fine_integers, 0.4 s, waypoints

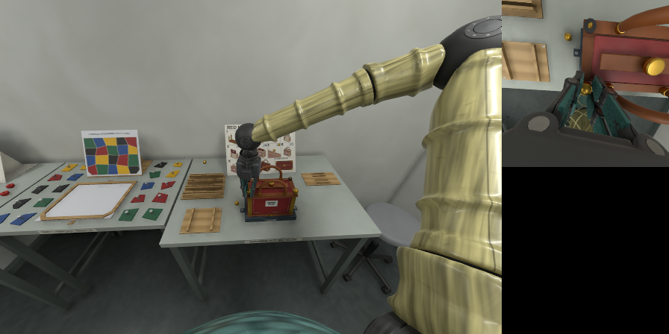R 599 -142 180, 0 0 -100, -42 -91 0, 17. Base. Camera 134 -24 649, 78 -21 -59, -26 -97 0
59901,-14156,18031,-30647,6793,57,1690,0,0,0

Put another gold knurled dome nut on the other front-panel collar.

59873,-13948,18098,-25204,18714,34,27,12,12,-4
